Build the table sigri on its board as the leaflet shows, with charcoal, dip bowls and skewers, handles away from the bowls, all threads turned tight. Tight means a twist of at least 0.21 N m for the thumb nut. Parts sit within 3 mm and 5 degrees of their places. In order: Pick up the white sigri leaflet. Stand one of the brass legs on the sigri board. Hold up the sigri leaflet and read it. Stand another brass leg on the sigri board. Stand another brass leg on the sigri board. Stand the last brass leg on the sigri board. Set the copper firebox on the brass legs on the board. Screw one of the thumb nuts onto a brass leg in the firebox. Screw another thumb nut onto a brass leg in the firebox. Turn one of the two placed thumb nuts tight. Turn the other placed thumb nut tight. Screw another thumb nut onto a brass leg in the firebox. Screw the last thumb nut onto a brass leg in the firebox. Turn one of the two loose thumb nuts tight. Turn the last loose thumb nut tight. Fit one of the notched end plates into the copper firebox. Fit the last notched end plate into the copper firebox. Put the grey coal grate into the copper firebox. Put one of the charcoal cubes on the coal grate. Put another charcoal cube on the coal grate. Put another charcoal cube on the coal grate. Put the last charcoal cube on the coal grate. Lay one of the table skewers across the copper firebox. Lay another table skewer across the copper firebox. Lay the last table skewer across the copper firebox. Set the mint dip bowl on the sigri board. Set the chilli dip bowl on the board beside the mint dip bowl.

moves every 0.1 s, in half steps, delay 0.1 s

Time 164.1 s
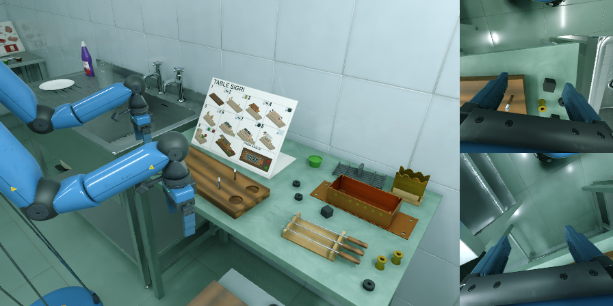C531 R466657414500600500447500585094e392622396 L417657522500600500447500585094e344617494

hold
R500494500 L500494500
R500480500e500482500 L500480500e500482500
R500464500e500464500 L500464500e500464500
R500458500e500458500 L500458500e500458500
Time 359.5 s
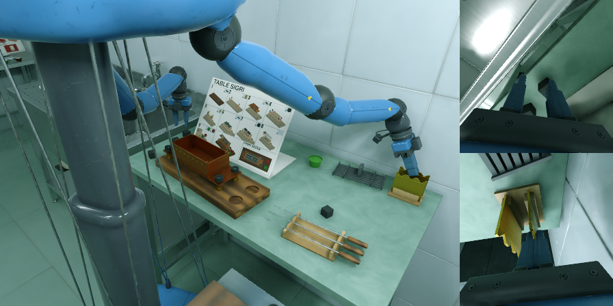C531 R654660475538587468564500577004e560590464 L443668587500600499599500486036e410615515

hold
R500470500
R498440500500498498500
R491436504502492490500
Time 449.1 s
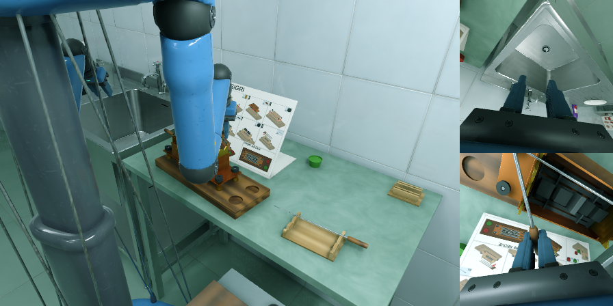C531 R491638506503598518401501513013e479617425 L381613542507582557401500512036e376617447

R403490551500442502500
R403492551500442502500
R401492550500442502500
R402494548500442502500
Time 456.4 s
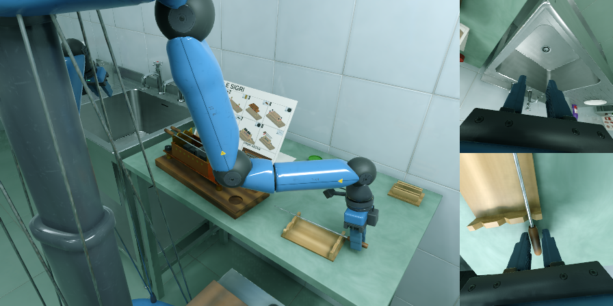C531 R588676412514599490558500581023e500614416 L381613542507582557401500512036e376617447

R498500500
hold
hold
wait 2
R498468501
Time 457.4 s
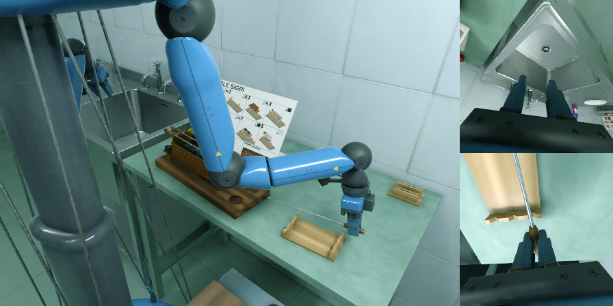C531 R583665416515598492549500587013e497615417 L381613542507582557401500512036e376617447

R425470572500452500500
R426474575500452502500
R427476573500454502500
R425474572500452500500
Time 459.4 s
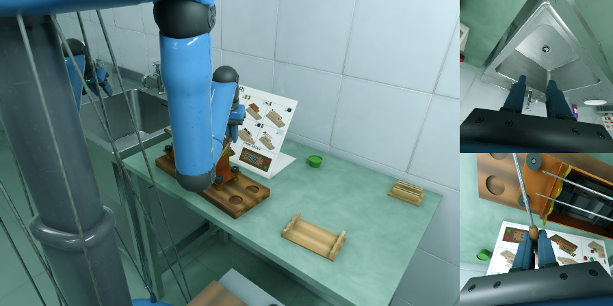C531 R499637496508598518403503525013e478617416 L381613542507582557401500512036e376617447

R413498569500446502500
R413498569499446504500
R413498569497444503500
R414500567498444501500
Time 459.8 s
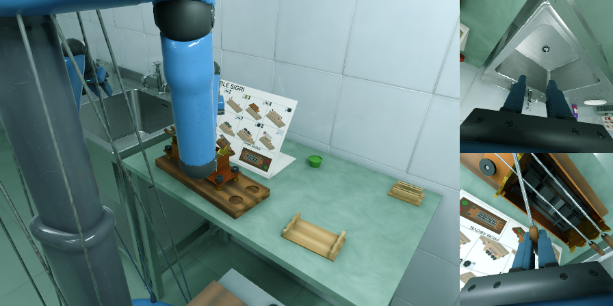C531 R480636511499598518401502483013e479616428 L381613542507582557401500512036e376617447

R414500567500446502500
R414502567500446502500
R416506564500448502500
R432518551500456502500
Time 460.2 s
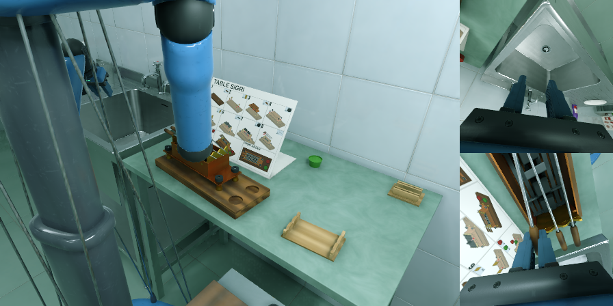C531 R461637526491599515416501445013e475613443 L381613542507582557401500512036e376617447

R452526538500468500500
R474518521500484500500
hold
R500500500
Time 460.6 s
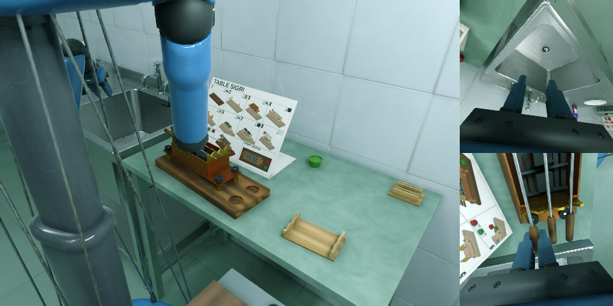C531 R452641533489599512429500430013e472610451 L381613542507582557401500512036e376617447

hold
hold
hold
R500512502
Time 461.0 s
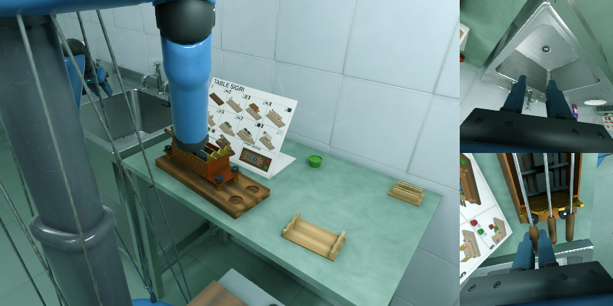C531 R453641533488599512429500430013e472610451 L381613542507582557401500512036e376617447

R500522500
R500524498
R500520500500500500510
R500512500500500500507
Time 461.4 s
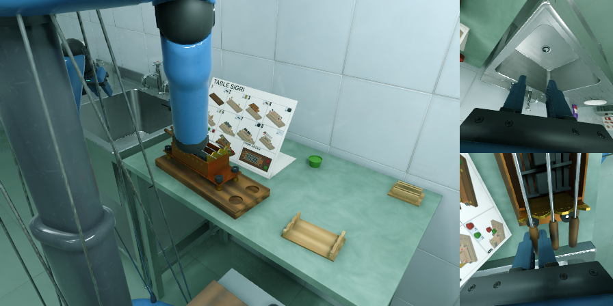C531 R452645533488599512429500430013e472610450 L381613542507582557401500512036e376617447

hold
hold
hold
hold
hold
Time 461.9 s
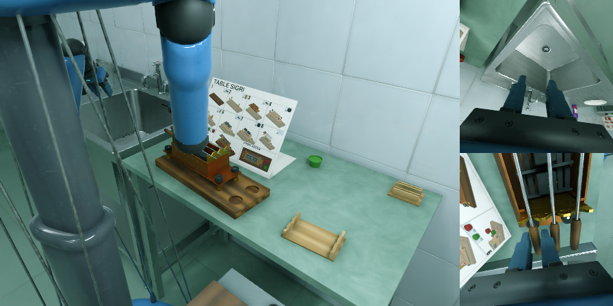C531 R452646533488599512429500430020e472610450 L381613542507582557401500512036e376617447

hold
R500468498
R510440494500504502507
R544454482501518502500
R580482468503532503513
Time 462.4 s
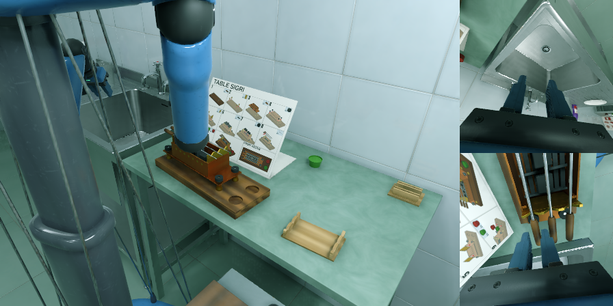C531 R455638532488598513426500432020e472610451 L381613542507582557401500512036e376617447

R598498460503540503500
R603502459506542501515
R603504459506542501500
R599504458504540501507
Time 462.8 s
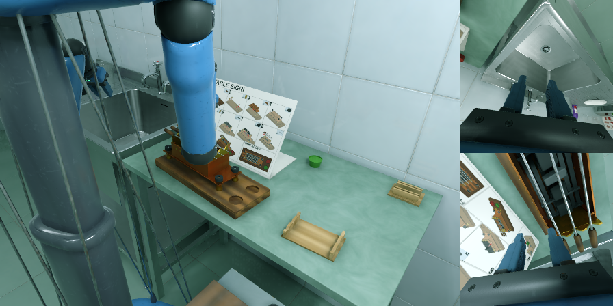C531 R476638523491598520409500458040e478614441 L381613542507582557401500512036e376617447

R598504460504540499500
R600504461506542499506
R601504459506542499500
R601504459505540497507
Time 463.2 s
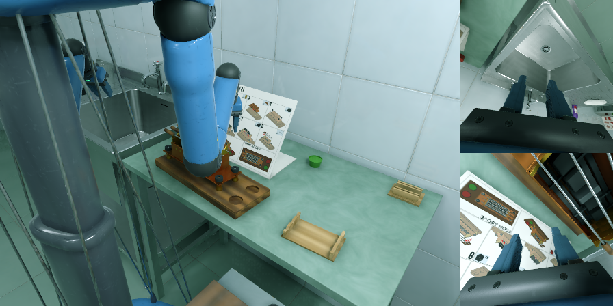C531 R498639514497596526401500488053e481616430 L381613542507582557401500512036e376617447

R603504459505540497500
R603504459505540497507
R603504459505540497500
R602504461505540497504
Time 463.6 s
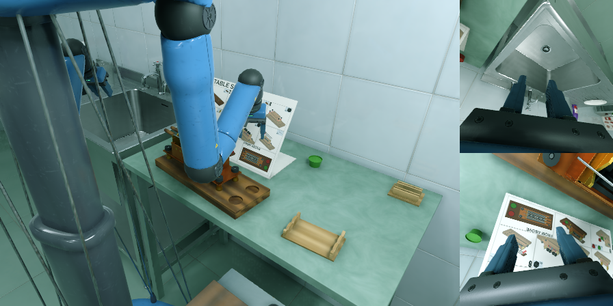C531 R521639505507595530402501519067e482616424 L381613542507582557401500512036e376617447

R602506463505534497500
R605508468503528495500
R607512477503518495500
R606516489501508494500
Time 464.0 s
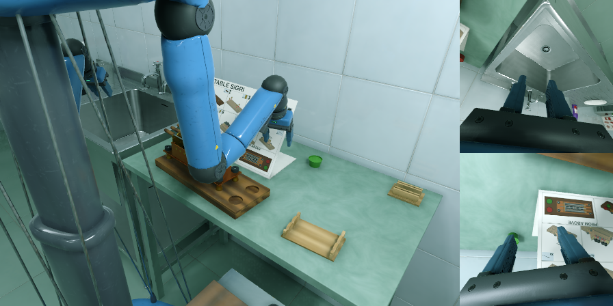C531 R544641497516594530409502542071e485616424 L381613542507582557401500512036e376617447

R598530512499508498500
R590542536498514501500
R577550554495518503500
R567554562495522503500
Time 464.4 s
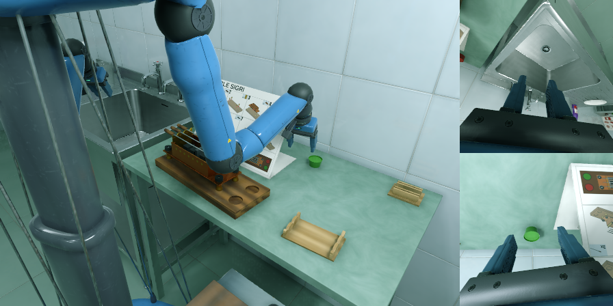C531 R565649501518594528413502550071e495614432 L381613542507582557401500512036e376617447

R562554567495524505500
R558552566494522507500
R553548560497520505500
R543540552497516503500
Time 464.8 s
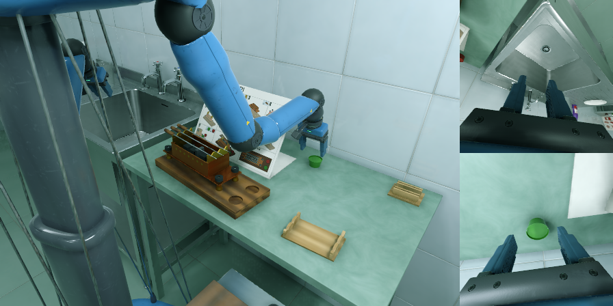C531 R579661515518596521423500564071e509606446 L381613542507582557401500512036e376617447

R523520530500508502500
R505504512500502500500
hold
hold
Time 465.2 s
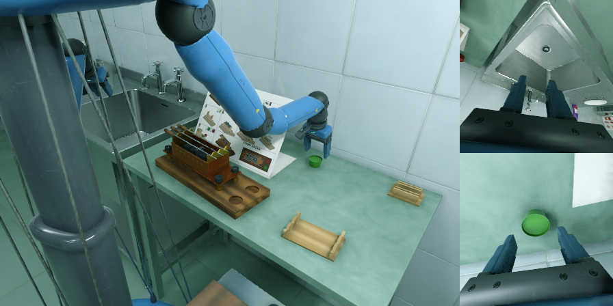C531 R583665521517597518427500568071e516599454 L381613542507582557401500512036e376617447

hold
R500500500
R500504500
R500520500
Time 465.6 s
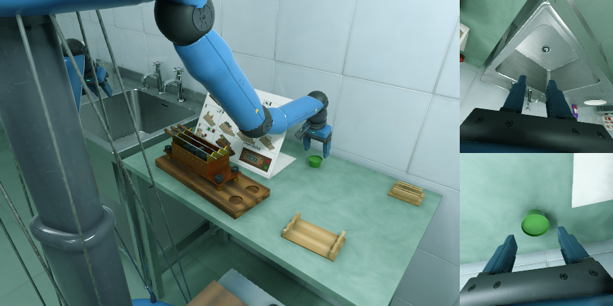C531 R583665520518597519427500568071e516600454 L381613542507582557401500512036e376617447

R498538500
R498542500
R500540500500500500478
R500524500
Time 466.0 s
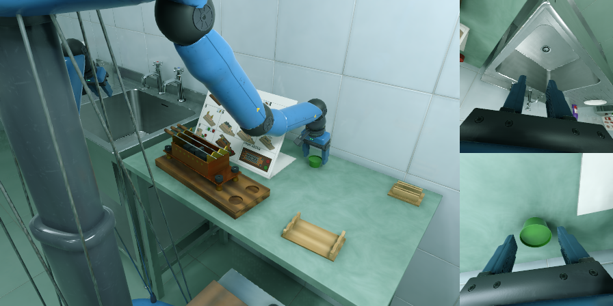C531 R583673520517597518427500568071e517599455 L381613542507582557401500512036e376617447

R500508500
hold
hold
hold
R500500500500500500496
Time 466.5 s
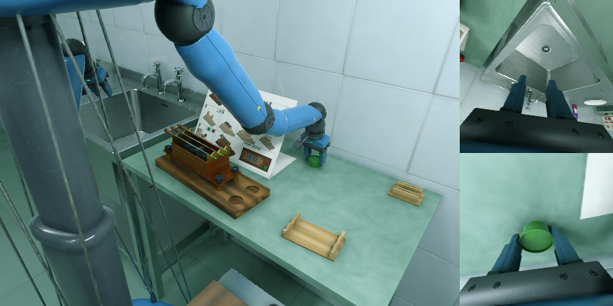C531 R583675520518597518427500568053e518598455 L381613542507582557401500512036e376617447

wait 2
R489480487502506500500
R474462471502514500500
R455460450502522500500
R438466435502530500500
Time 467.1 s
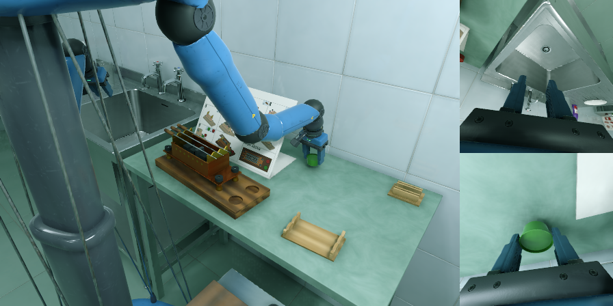C531 R579670516519597518432499574053e513602451 L381613542507582557401500512036e376617447

R429472427501534502500
R429474427500534502500
R431476428500534502500
R432478426502534500500
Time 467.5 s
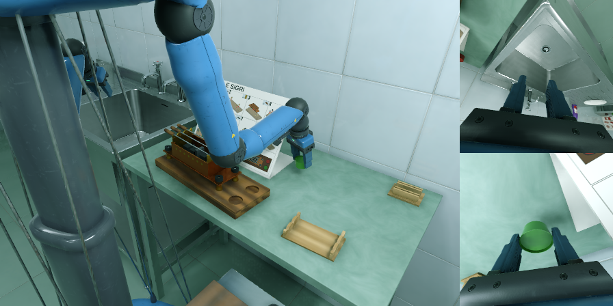C531 R564664500522597514453498588053e498612436 L381613542507582557401500512036e376617447

R429478427502534500500
R427480429500534502500
R424484432500534502500
R420490433500532500500
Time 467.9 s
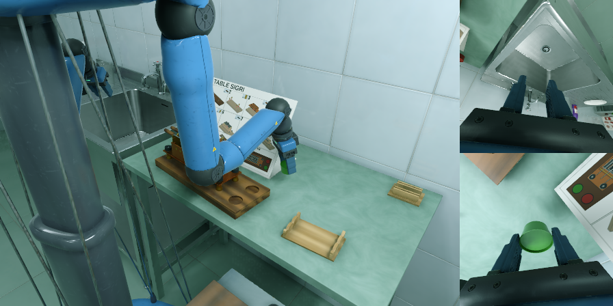C531 R548659484524597509477497597053e483617422 L381613542507582557401500512036e376617448

R417494436500530500500
R414500440498530500500
R413504444498528501500
R412506448498528501500
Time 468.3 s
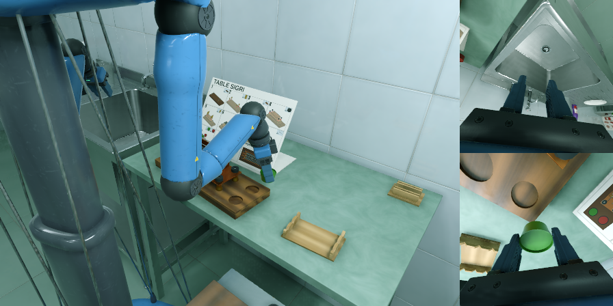C531 R529659470526596503501497600053e471616406 L381613542507582557401500512036e376617447

R410508447498528501500
R414512448498526501500
R428520458498520501500
R446526468498516501500
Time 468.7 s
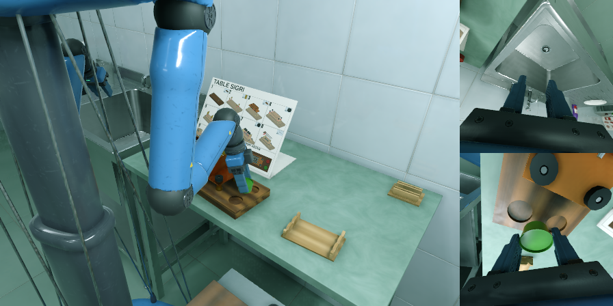C531 R510661459526596496521499598053e467612389 L381613542507582557401500512036e376617447

R471518483
R491506496500502502500
hold
hold
